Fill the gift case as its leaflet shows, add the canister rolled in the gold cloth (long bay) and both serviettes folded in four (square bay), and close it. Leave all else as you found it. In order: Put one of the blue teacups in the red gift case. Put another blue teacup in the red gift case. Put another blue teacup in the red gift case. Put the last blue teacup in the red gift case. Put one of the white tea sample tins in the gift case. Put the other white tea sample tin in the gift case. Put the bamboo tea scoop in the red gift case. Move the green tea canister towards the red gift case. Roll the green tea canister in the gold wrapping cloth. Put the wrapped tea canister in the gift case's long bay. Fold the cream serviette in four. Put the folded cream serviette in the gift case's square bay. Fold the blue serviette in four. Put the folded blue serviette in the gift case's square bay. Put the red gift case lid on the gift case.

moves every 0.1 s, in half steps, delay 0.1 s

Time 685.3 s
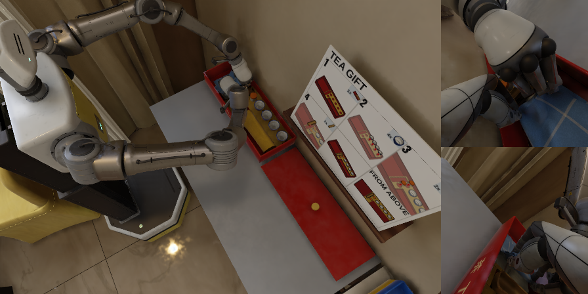C566 R492775440511594532448478582000t518545634i517561635m507548568r488547560e488691330 L511775451514595528448483584000t517458634i518442635m507452567r489454560e420677468

Rt500508498 Lt501492497
Rt500508498 Lt500492497
Rt500508497 Lt500492497
R497498501t500508497 L495498502t500492498
Rt500508497 Lt500492498
R496498500t500508497
Rt500508497 Lt501492497
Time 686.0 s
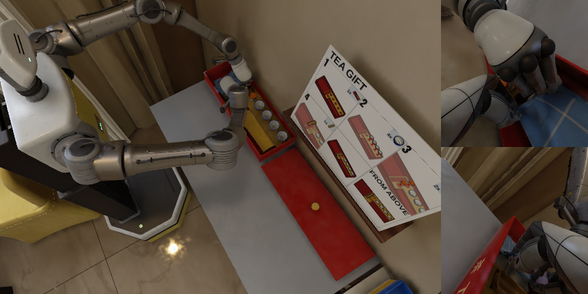C566 R492775441511594532448478582000t518545634i517561635m507548568r488547560e488691330 L511775452514595528448483584000t517458634i518442635m507452567r489454560e420677468

Rt500508497 Lt501492497
R498498499t500508497 Lt501492497
Rt500508497 Lt500492497
Rt500508497 Lt500492497
Rt500508497 Lt500492498
Rt500508497 Lt500492498
Rt500508497
Rt500508497 Lt501492497
Rt500508497 Lt501492497
Rt500508498 Lt501492497
Rt500508498 Lt500492497
Rt500508497 Lt500492497
Rt500508497 Lt500492498
Rt500508497 Lt500492498
Rt500508497
Rt500508497 Lt501492497
Rt500508497 Lt501492497
Rt500508497 Lt501492497
Rt500508497 Lt500492497
Rt500508497 Lt500492497
Rt500508497 Lt500492498
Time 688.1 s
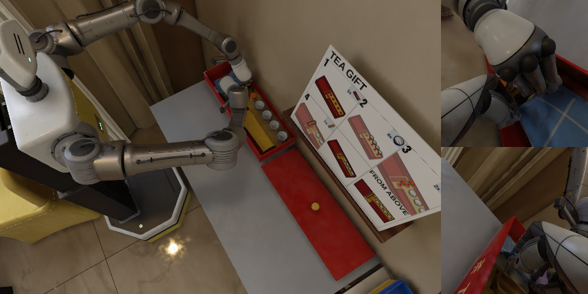C566 R492775441511594532448478582000t518545633i517561635m507548568r488547560e488691330 L511775452514595528448483584000t517458634i518442635m507452567r489454560e420677468

Rt500508497 Lt500492498
Rt500508497
Rt500508497 Lt501492497
Rt500508497 Lt501492497
Rt500508498 Lt501492497
Rt500508498 Lt500492497
Rt500508497 Lt500492498
R497500501498500499500t500508497 Lt500492498
R497502501t500508497 L497500501t500492498
R497502501499500497500t500508497 L497502501t501492497
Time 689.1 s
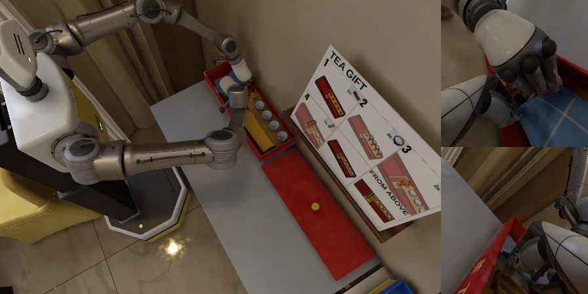C566 R492775441511594531448479582000t518545634i517561635m507548568r488547560e488691331 L511775452514595528448483584000t517457634i518442635m507452567r489454560e420677468

R497502501499500497500t500508497 L496502500t501492497
R497500501498500499500t500508497 Lt501492497
Rt500508497 Lt500492497
Rt500508497 Lt500492497
